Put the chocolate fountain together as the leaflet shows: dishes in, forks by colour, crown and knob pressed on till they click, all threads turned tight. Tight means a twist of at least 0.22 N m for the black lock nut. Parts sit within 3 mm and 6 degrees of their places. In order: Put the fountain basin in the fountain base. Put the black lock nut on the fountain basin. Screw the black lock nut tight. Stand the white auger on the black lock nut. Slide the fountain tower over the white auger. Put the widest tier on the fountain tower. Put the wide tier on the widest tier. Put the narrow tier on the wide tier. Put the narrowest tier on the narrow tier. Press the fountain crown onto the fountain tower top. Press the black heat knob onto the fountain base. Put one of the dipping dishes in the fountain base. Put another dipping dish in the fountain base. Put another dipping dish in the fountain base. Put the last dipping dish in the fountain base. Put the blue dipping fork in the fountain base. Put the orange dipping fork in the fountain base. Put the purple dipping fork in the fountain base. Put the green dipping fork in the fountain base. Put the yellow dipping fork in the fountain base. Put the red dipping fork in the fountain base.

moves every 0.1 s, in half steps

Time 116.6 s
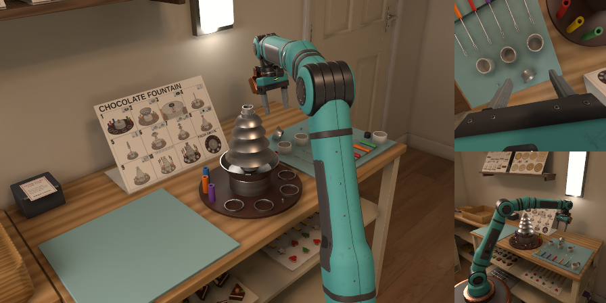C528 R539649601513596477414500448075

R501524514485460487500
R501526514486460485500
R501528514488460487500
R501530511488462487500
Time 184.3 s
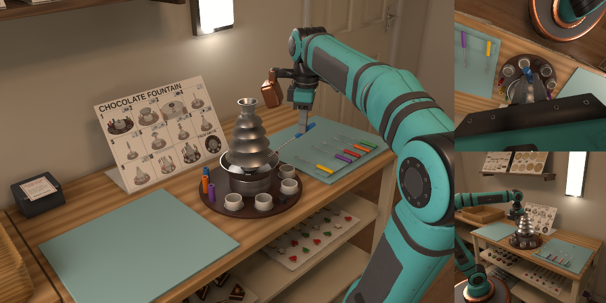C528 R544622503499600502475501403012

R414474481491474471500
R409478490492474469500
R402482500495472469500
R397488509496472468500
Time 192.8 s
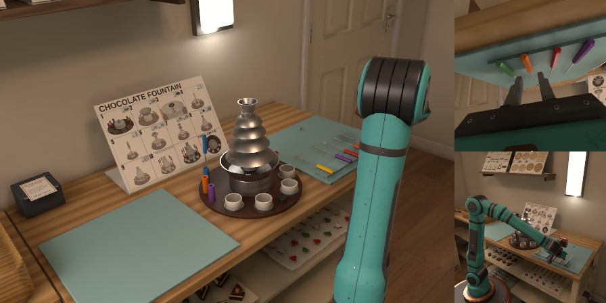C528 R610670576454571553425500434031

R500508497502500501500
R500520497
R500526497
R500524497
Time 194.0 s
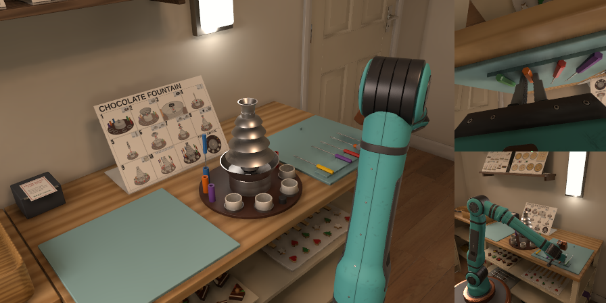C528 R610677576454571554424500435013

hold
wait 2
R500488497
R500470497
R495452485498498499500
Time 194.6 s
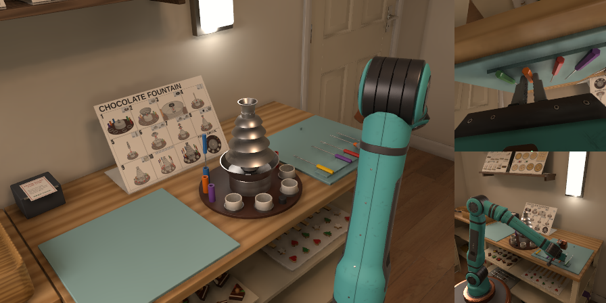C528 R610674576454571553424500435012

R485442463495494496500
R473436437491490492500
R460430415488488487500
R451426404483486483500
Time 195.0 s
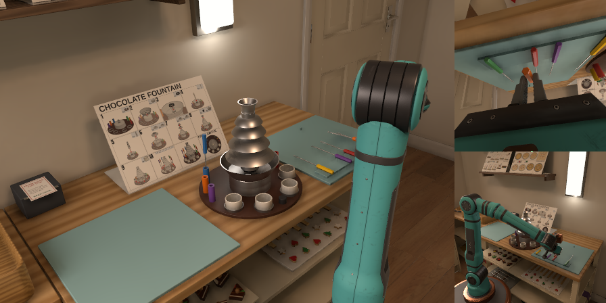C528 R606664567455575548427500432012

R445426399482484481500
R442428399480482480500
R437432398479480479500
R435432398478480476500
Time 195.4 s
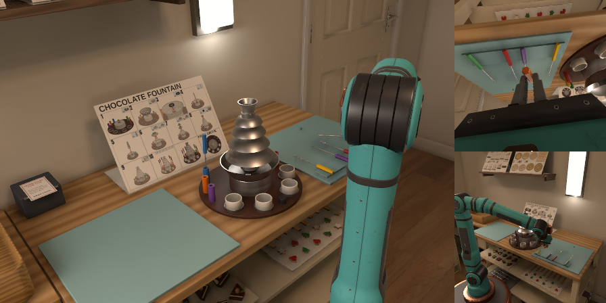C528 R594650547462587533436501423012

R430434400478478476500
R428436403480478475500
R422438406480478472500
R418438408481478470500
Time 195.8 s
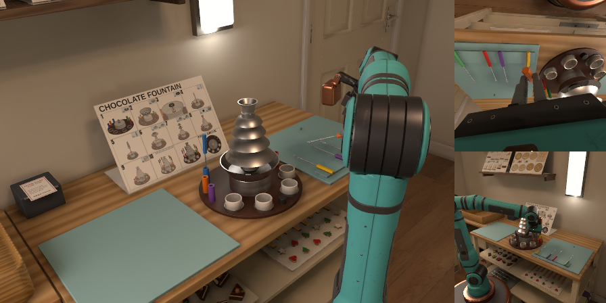C528 R580639530474595517447501415012

R416440411481476470500
R413444417481476470500
R411450426482478469500
R410454433484478470500
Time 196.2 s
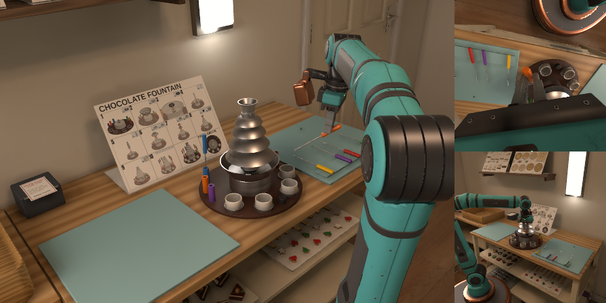C528 R565630515493600504459501409012

R411458441486478470500
R411462447488478471500
R409466456490480472500
R406472461491482474500
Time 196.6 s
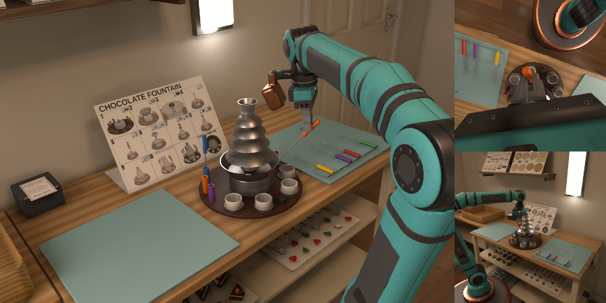C528 R549623506512599498471501404012

R404476467491482474500
R402480473491480474500
R396482479492480472500
R389488488492480469500
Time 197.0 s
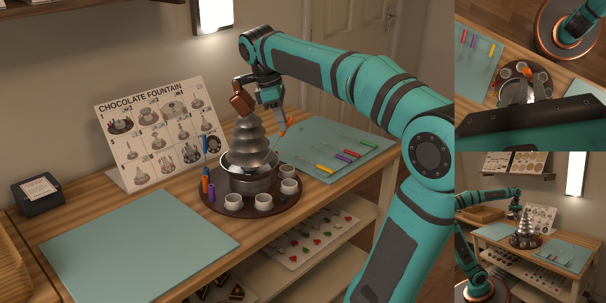C528 R531620502529596496483501401012

R379492496493480468500
R374500505493480468500
R372506513496480468500
R374514523498480469500
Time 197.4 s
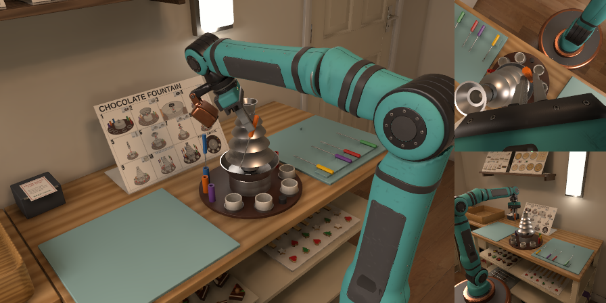C528 R512619503546589498494501400012

R376520533499480470500
R381526543499482473500
R386532549499482473500
R395538554501484477500
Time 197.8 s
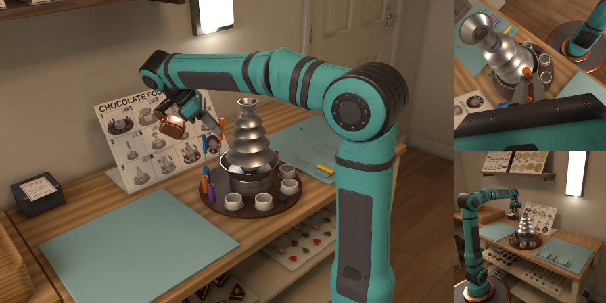C528 R487625512563577505507500400012

R408540555503486479500
R432534545503490484500
R454528532502492489500
R477516517
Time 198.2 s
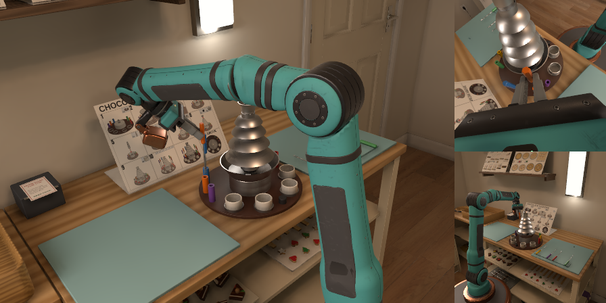C528 R475631519570571509513500401012

hold
hold
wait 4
R503498500
hold
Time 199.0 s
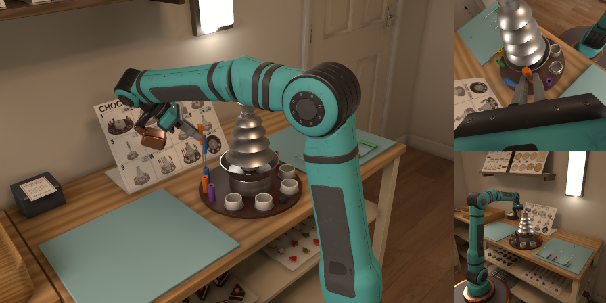C528 R474632520570571510514500401012

hold
hold
R501506498
R501514498
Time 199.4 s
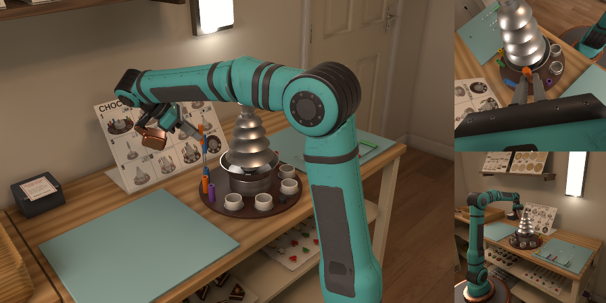C528 R475632520570571510514500401012

R500520500498500499500
R500524500
R500534503498500499500
R502544504497500500500
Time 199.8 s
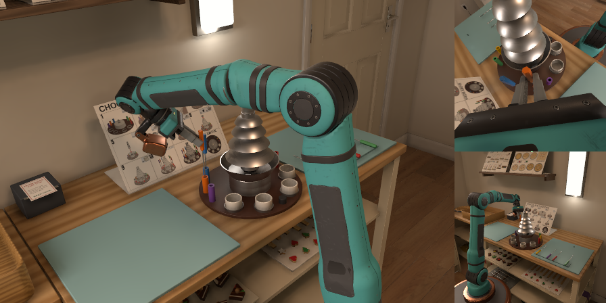C528 R474637520571570509514499401012

R500552506496500499500
R500550506494500500500
R500540503
R502528501497500500500
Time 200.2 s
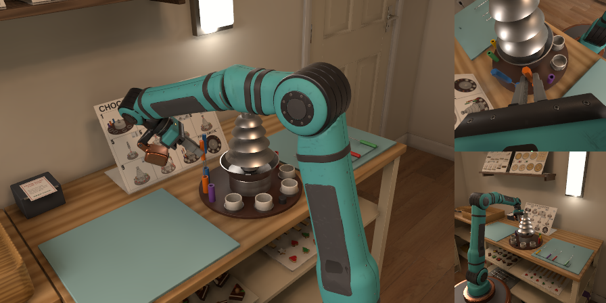C528 R474646522571570507514496401012

hold
hold
hold
R501500498502500501513
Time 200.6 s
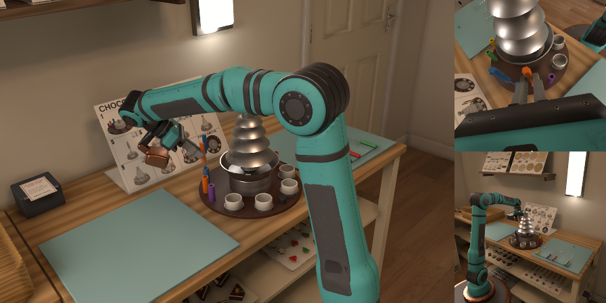C528 R474648522571570507514496401012

hold
hold
hold
R498494499
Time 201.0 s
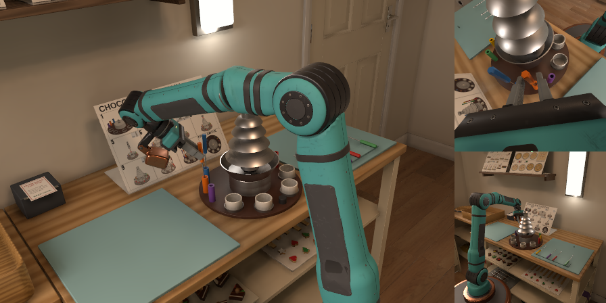C528 R474648522571570507514496401025

R486482498
R474468496
R471454494499502502500
R479442487498504506500
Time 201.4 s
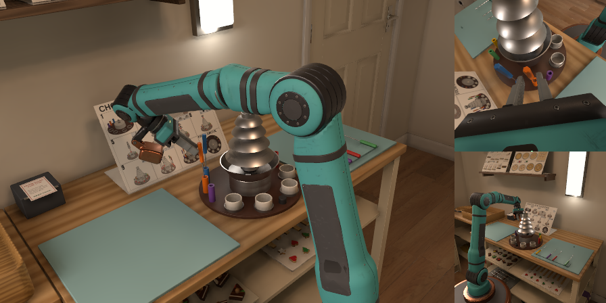C528 R470642521570571507513496401025

R508430472498508511500
R538420456498510517506
R567426441499514523500
R585438436499516526500
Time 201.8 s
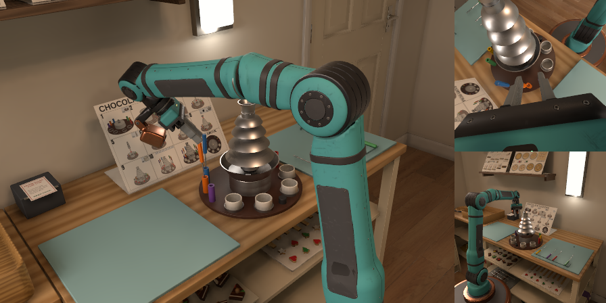C528 R477630513562578501507496400031

R597454436499518528500
R605464440498520530500
R609476444499522531500
R613484452501522533500
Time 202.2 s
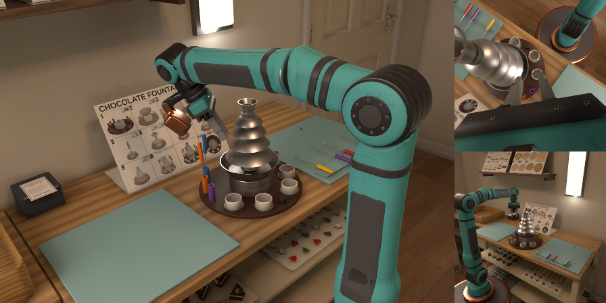C528 R496624503546588494495496400031

R616494460504522535500
R618500467505522536500
R619508479505524536500
R618514489507524535500
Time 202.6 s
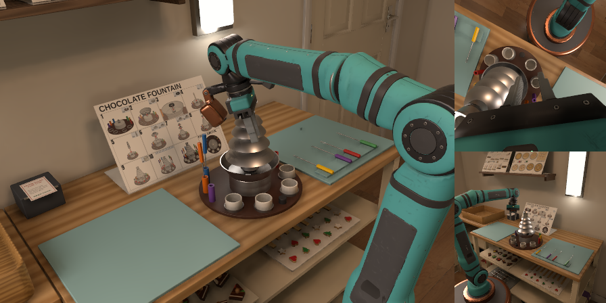C528 R517625498524597491482496402031

R612518499510524535500
R605522507511522533500
R598524516512520529500
R591528523512520526500
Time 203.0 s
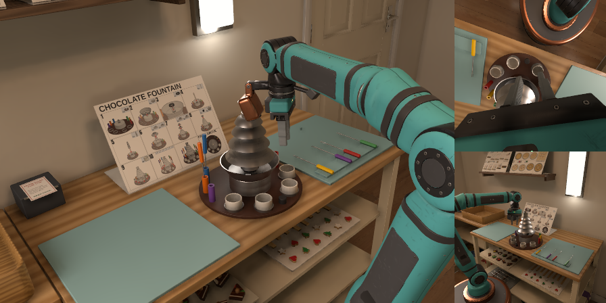C528 R535629499503600495469496405031

R586530529512520526500
R585534536513520527500
R585538542515520529500
R586540551516522527500
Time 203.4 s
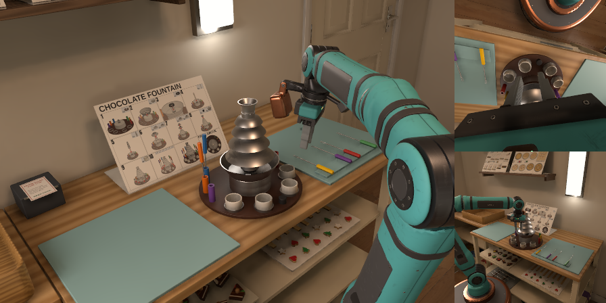C528 R550635506484599504458497409031

R586544559518522529500
R586550572519524527500
R585554579520524528500
R583556585522524527500
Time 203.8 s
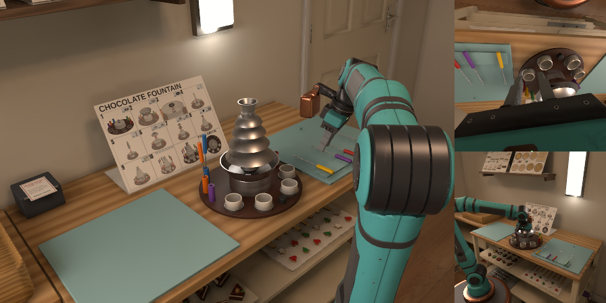C528 R565644518468593518445498416031

R579558589523524525500
R574560595522524524500
R569562597522522524500
R564562600521520521500
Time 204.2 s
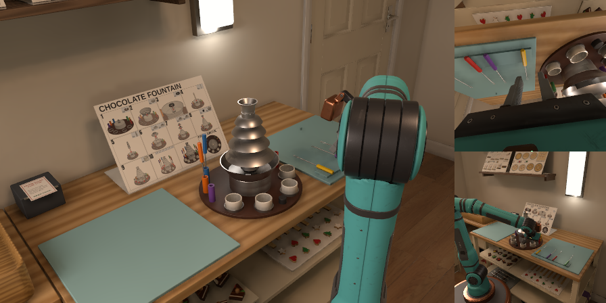C528 R578655535458583535434498425031

R560560602521520518500
R553560601520518517500
R547560596519516514500
R534552580515512510500
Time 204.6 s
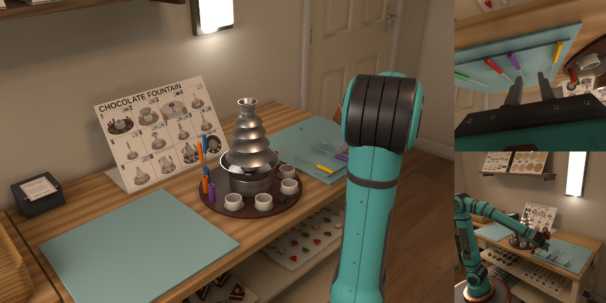C528 R587665551454575548427499431031

R523540559510510506500
R511524536507506504500
hold
hold
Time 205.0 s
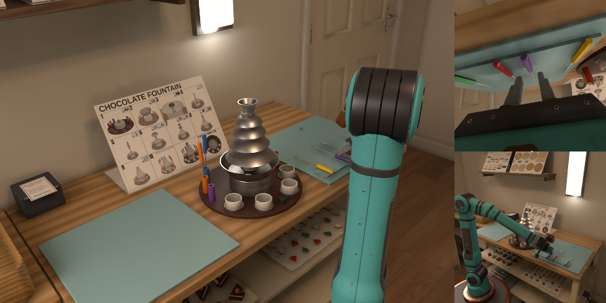C528 R590670559454571554424500435031

hold
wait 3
R498498496
hold
hold
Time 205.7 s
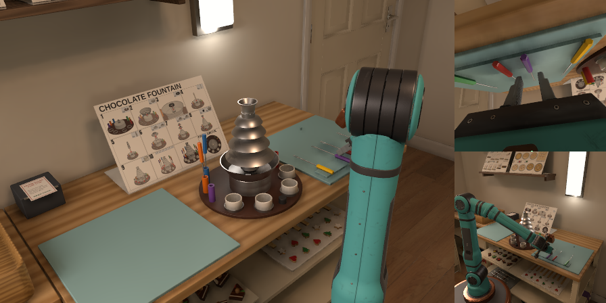C528 R590671559454571554424500435031

hold
R500508500
R501520498
R501526498
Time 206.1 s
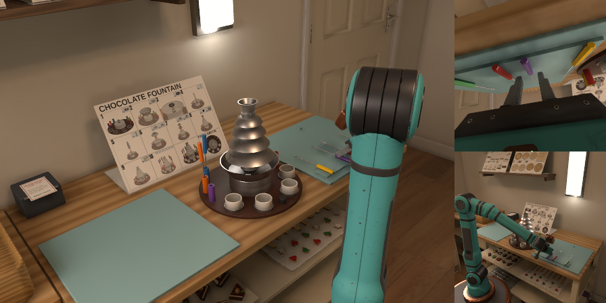C528 R590673559454571554424500435031

R500524497
R500516497
R500510497
hold
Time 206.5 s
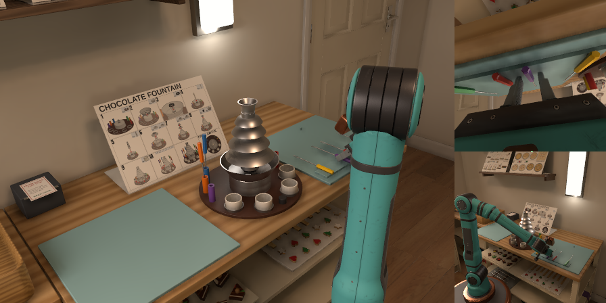C528 R589676559454571554424500435031

hold
hold
R500498497500500500475
hold
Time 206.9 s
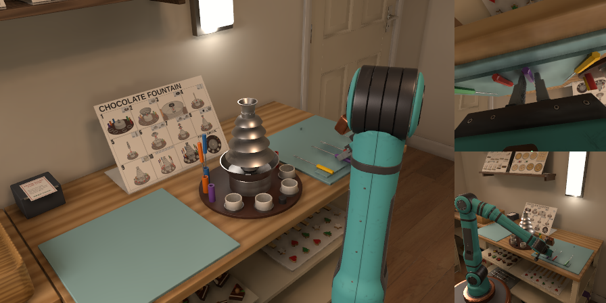C528 R589676559454571554424500435013

hold
hold
R501486498
R500468497
R496448480497496497500
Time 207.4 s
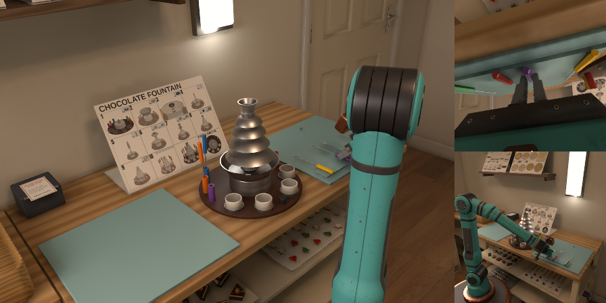C528 R590675559454571554424500435012

R487438454492492493500
R476438424486488488500
R466444399482484484500
R458450384479482479500
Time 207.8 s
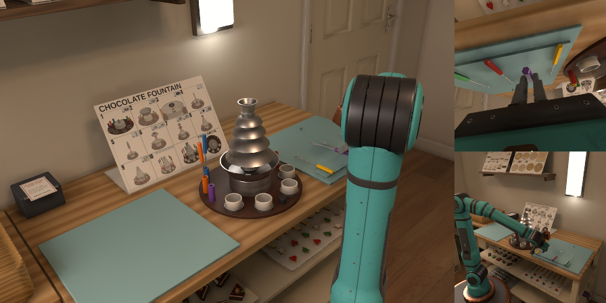C528 R586664548455577546428500430012

R452454379477480478500
R444456378475478473500
R440458380475476471500
R436460384477474469500
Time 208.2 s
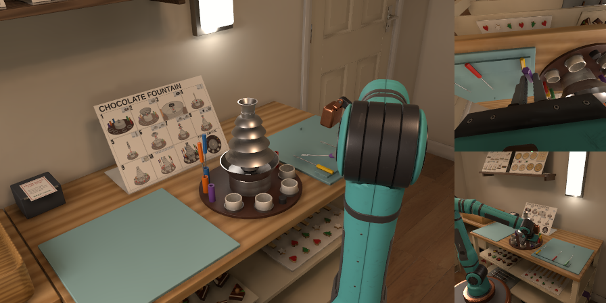C528 R576657527464589529438501421012

R432462389477474469500
R429462399477476469500
R427464407478476468500
R428464419481476467500
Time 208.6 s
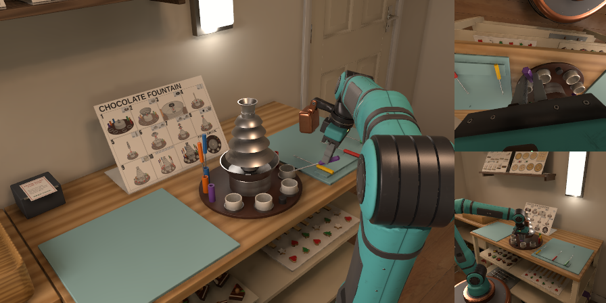C528 R563650508480597512451501413012

R430468429484478470500
R432470438485478471500
R430472447487480473500
R429472454488480474500
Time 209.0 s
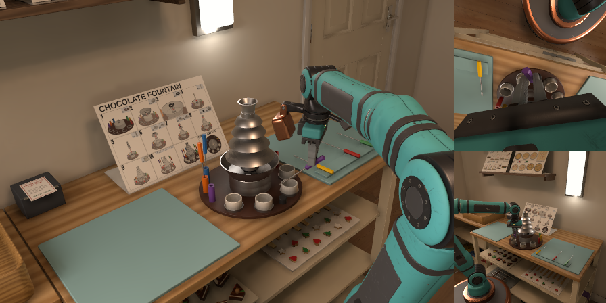C528 R552645498497600503462501408012

R425472461488480474500
R422472467488480474500
R420472473490480472500
R415472479491480471500
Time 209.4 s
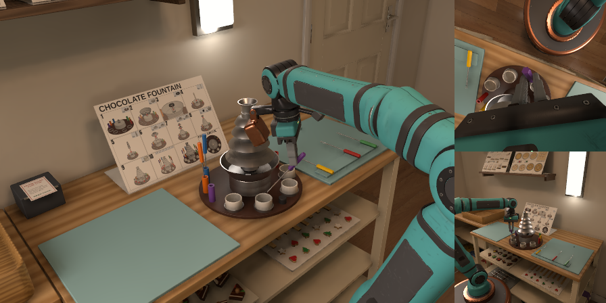C528 R539640491514599497473501404012

R410472485492480469500
R399472495492478467500
R390470505493478465500
R382470514495476464500
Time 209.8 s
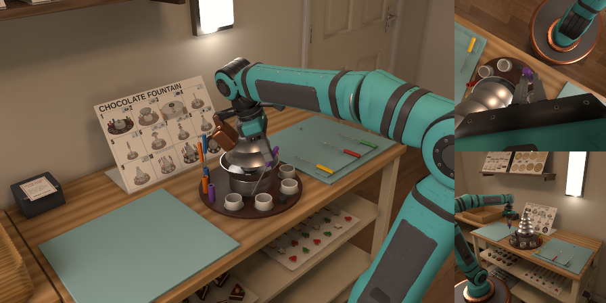C528 R520635489537593496488501401012

R379472527496476462500
R378476537497478463500
R382480548499478465500
R385486556501480469500
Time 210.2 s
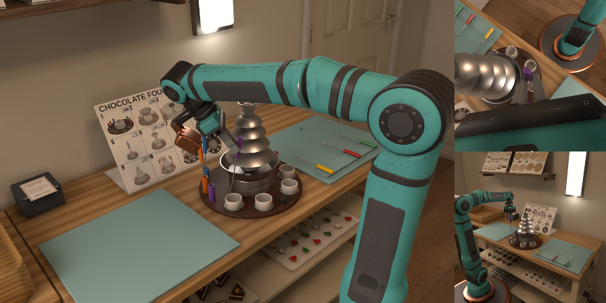C528 R498630495557582502502500400012

R394492562501482472500
R411502557501486477500
R437514546502488483500
R464516530502492489500
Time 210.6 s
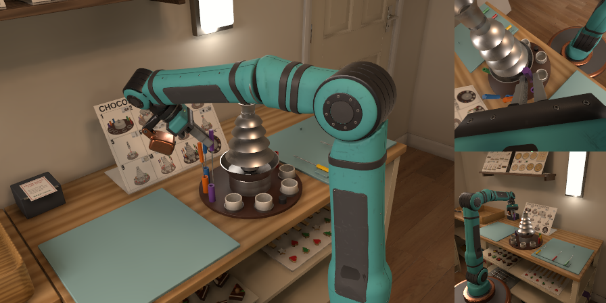C528 R483630505568573507511500401012

R484512515
hold
hold
R501498498
hold
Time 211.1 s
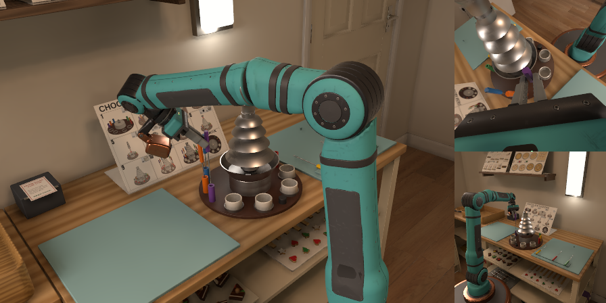C528 R479632508570571510514500401012

R501502498
R503508500
R503516500
R503522497
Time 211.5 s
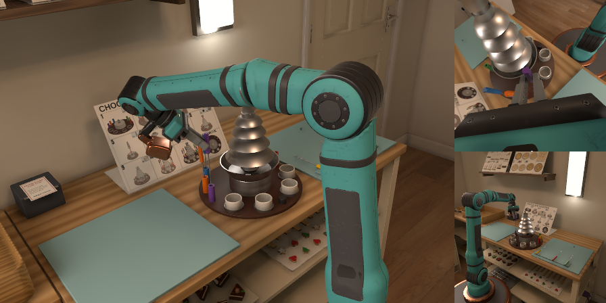C528 R480633508570571510514500401012

R501530496502500501500
R502540494503500503500
R502548494504500501500
R504552493504500501500
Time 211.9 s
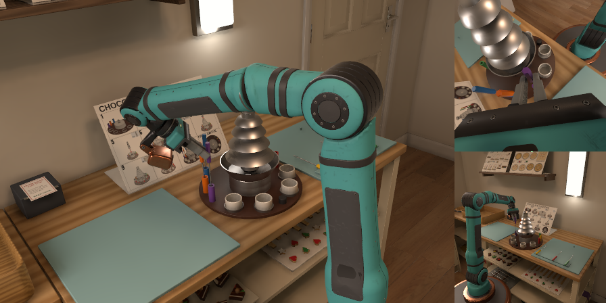C528 R480640507570571511514501401012

R501546493504500501500
R502534494504500501500
R501520496
R503510497
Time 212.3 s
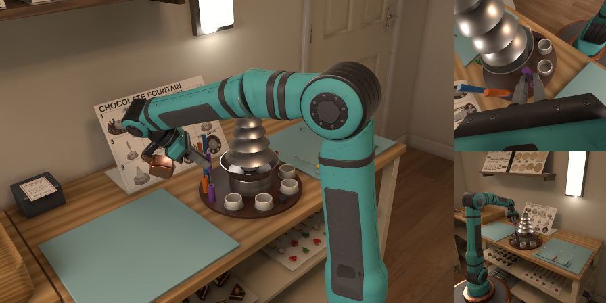C528 R480648506570571512514504401012

R501502498
hold
hold
R501500498499500502513
hold
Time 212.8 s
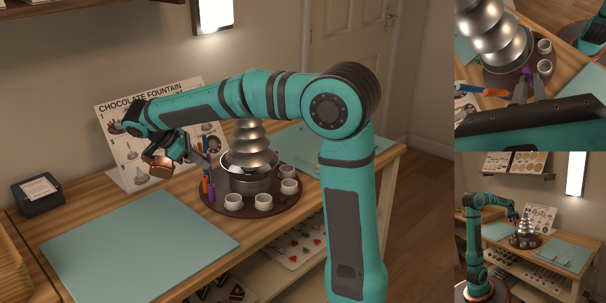C528 R480648506570571512514504401023

hold
hold
R496490499
R480476496
